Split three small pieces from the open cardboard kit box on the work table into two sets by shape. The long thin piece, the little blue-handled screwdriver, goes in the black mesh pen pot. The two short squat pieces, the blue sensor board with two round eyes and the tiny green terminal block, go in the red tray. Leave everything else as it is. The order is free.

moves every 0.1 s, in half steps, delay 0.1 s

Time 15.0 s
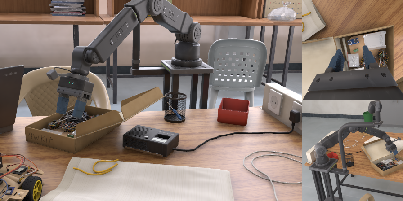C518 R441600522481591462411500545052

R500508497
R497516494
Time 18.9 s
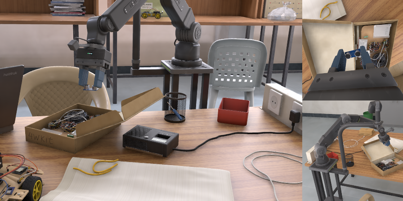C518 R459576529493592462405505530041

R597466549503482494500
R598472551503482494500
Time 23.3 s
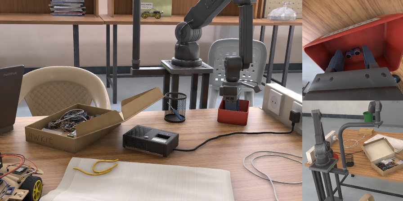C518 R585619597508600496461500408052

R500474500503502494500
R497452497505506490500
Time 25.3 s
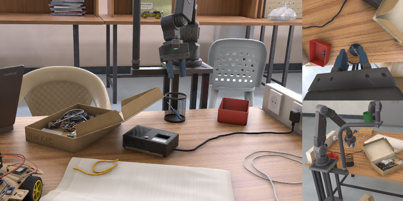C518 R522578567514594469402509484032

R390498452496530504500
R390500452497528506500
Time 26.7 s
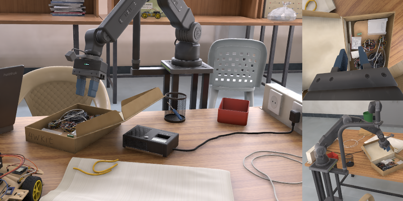C518 R448591533486591461406501535032

R468546477499502501500
R482536484
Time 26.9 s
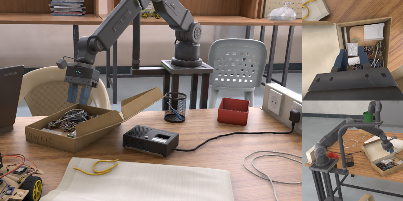C518 R444595531485591461407500536032

R492526491
R496516496
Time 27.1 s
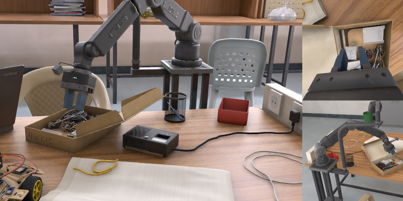C518 R442599529485591461407500536032

R497510497
hold
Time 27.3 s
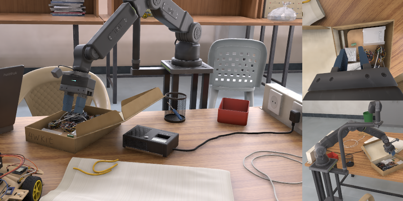C518 R442600529485591461407500536032

hold
hold
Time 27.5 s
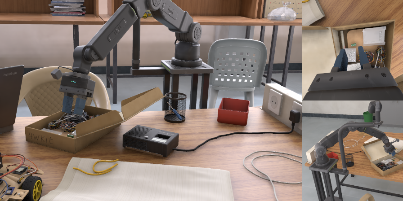C518 R442601529485591461407500536032

R499506496500502500500
R498514491
R495528486
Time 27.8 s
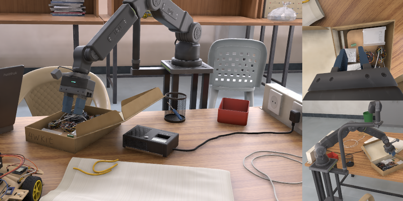C518 R442601528485591461407500537032

R492538483
R491544481
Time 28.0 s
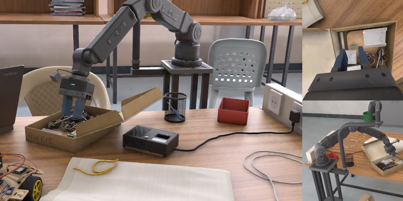C518 R441604527484591461407500537032

R492546483
R496544487
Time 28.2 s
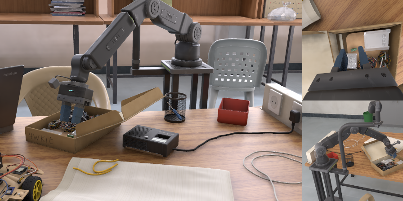C518 R440609524485591461407500537032

R498538491
R497528494
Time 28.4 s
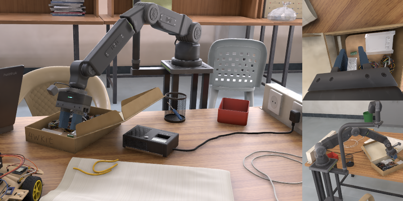C518 R440613524485591461407500537032

R497522497
R499514499
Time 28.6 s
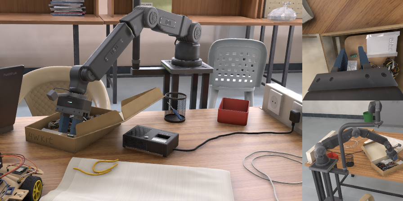C518 R439616523485591461407500537032

R500508500
hold
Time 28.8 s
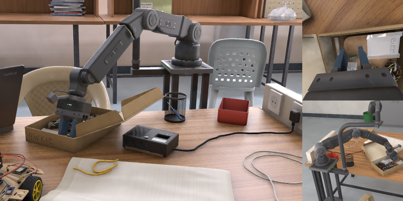C518 R439618523485591461407500537032

hold
R500500500500500500482
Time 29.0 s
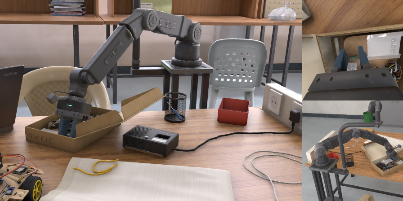C518 R439618523484591461407500537032

hold
hold
hold
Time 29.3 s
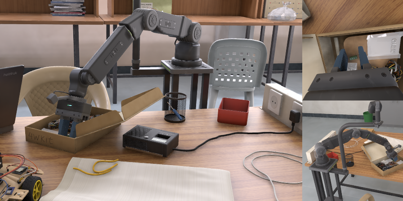C518 R439618523484591461407500537029

hold
hold
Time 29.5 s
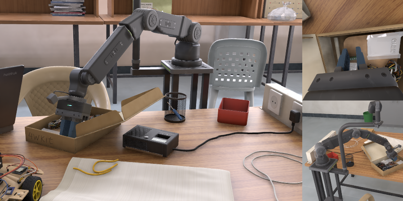C518 R439618523484591461407500537020

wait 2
R500494500
R500484500
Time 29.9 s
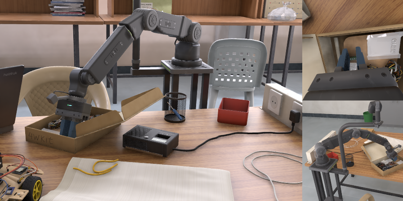C518 R439618523484591461407500537020

R501462501
R504442504499500499500
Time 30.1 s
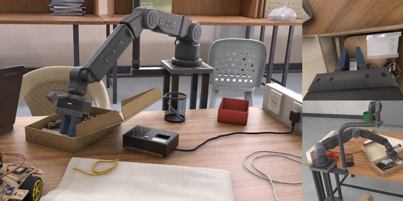C518 R439616523484591461407500537020

R511422509496502496500
R519408512493504493500
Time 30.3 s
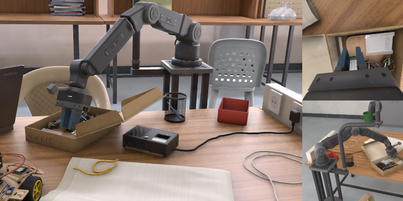C518 R440609523485590460407501537020

R533400518492506488500
R547402522489508485500
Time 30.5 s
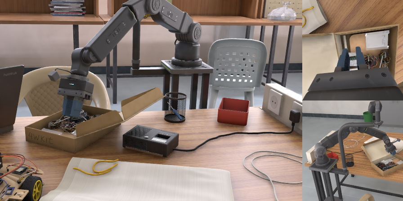C518 R442599525487590458408505539020

R563412527488508484500
R575422531488508484500
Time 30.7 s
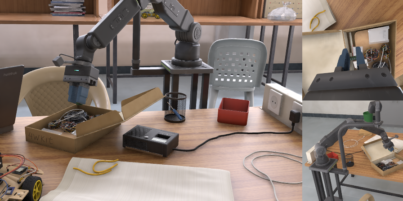C518 R450587528491588453410513542020

R586434535489506485500
R593444536491506487500
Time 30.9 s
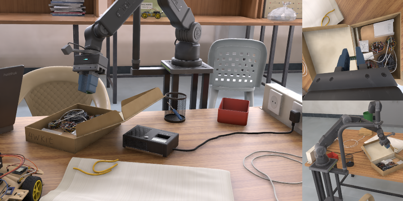C518 R456581531493587450412518544020

R600458538491506487500
R602466540492506486500
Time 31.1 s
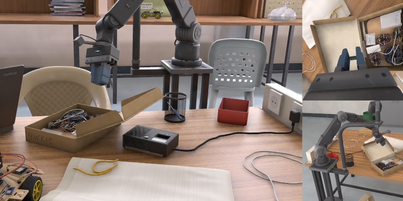C518 R466575535496585447414523545020

R606476541492504486500
R609482541493504487500
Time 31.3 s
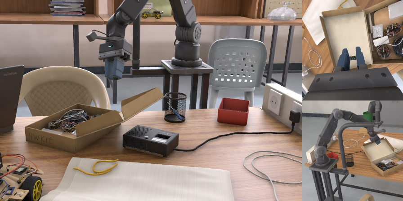C518 R479572540500583444416530546020

R609490541495504488500
R609494541498502489500
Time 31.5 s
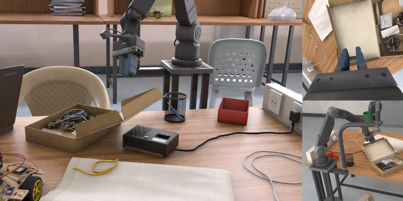C518 R490570545502582442419535547020

R609500541498500489500
R610506540498500489500
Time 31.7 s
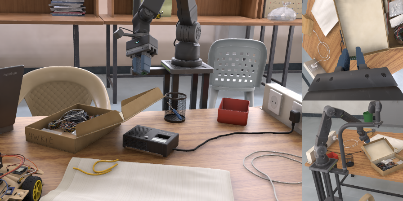C518 R499570548504581442420537547020

R610510543499500490500
R610514543502498490500
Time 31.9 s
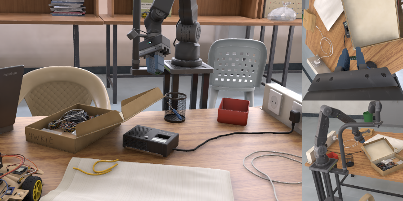C518 R513571553507580441422541546020

R609518541503494492500
R607522540505492493500
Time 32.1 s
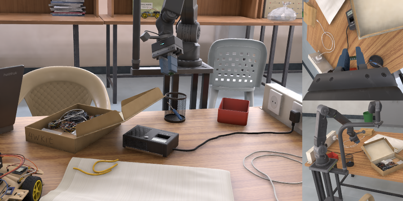C518 R522572557510581442422543546020

R606526541506492495500
R606528541506490495500
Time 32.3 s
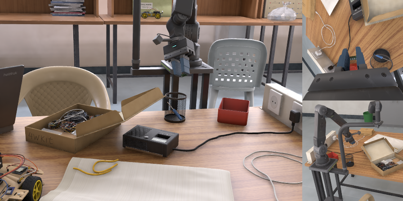C518 R536575562513582444422543544020

R603532541509488498500
R603538541510486499500
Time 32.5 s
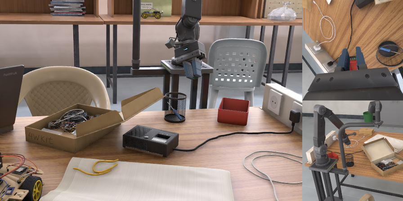C518 R544577565516582446421543543020

R600544541513486502500
R597548541513486505500
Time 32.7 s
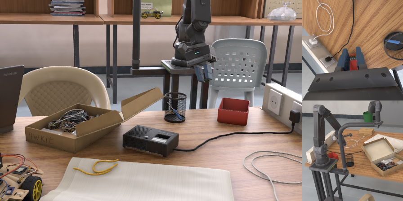C518 R555582570518585450419542541020

R595554538515486508500
R589560538515484511500
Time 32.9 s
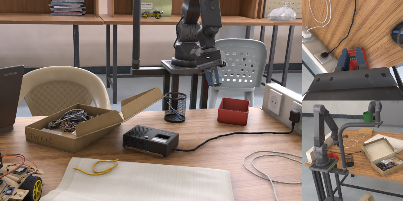C518 R565587574518587455416537539020

R581568534515484516500
R572576531513486520500
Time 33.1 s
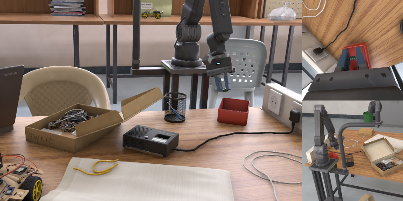C518 R574593578516591461412531536020

R556580525510488523500
R537580520509488524500
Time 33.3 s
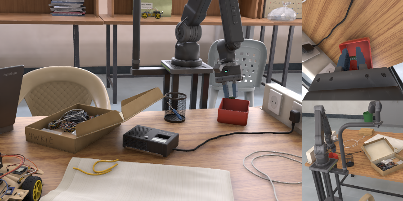C518 R581602581510593466408522533020

R519572512506490521500
R508562506505492520500
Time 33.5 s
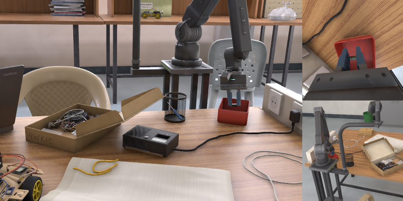C518 R584610583503595469405513529020

R501548501504494516500
R500536500502496511500
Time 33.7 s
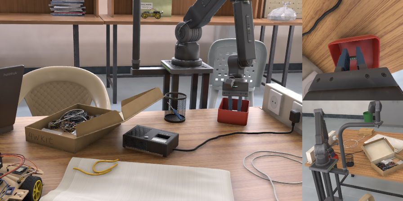C518 R584617583496595470404505527020

R499522501501498507500
R499514501
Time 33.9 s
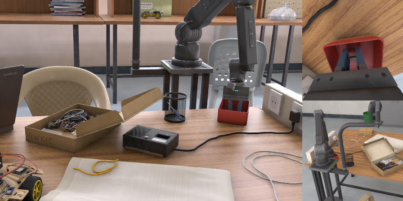C518 R584619583494595471403502526020

hold
hold
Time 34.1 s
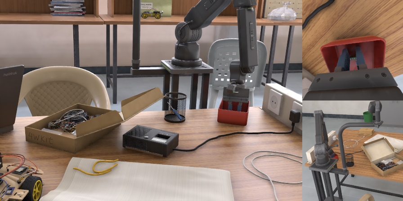C518 R584621583494595471403502526020

hold
R500500500500500500510
R500500500500500500509
hold
